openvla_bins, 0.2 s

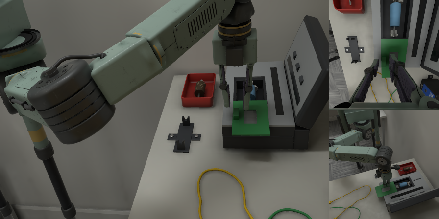R 154 -25 799, 13 83 54, 98 -1 -22, 26. Camera 544, -12 -83 -54

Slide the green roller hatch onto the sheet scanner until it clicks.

126 131 126 128 128 128 56
